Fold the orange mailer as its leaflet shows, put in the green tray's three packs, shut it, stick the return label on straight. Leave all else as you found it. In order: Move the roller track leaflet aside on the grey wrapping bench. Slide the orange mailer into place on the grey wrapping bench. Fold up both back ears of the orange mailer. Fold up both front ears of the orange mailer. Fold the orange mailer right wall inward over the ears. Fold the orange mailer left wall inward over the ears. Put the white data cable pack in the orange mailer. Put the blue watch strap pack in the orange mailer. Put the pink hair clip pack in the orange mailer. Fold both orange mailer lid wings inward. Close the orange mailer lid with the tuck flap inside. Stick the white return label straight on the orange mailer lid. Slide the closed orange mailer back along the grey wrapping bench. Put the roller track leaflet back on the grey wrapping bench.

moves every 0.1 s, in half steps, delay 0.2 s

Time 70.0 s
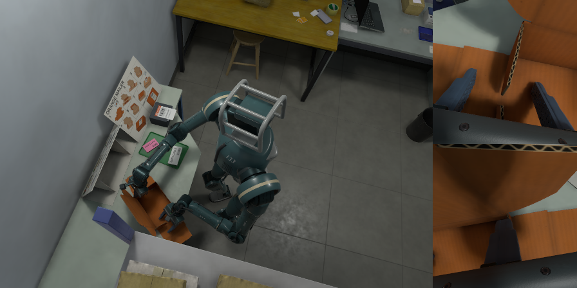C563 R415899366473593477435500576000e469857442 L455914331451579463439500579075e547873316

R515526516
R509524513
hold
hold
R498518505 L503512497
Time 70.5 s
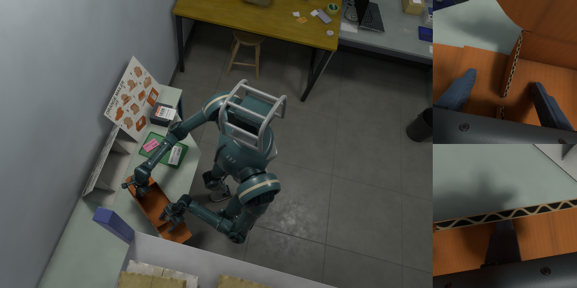C563 R417900367474594477435501576000e470858444 L455914331451579463439500579075e547873316

R498516505 L502512499
hold
R497516503502502499500 L502512499501498497460
L502512499501498497460
L502512499501498497460
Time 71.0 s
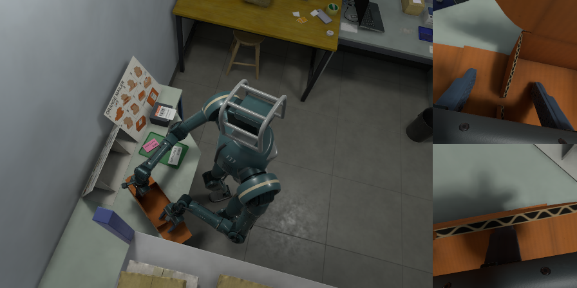C563 R417899368474594477435500576000e470858444 L455914331451579462439500579074e547873316

L501512502500500500460
L501512502500500500460
L500512500502500499460
L500512500502500499463
hold
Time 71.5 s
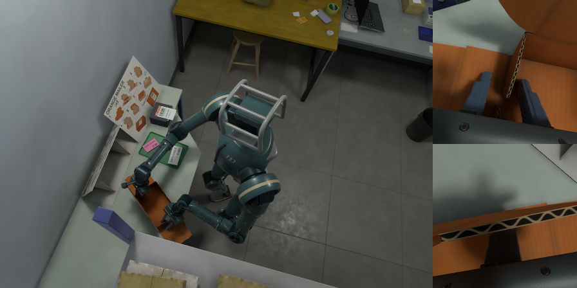C563 R417900368473594478436500577000e470858444 L455914330452579462438500578028e547873316

L499512503
hold
hold
L501512502500500500500
hold
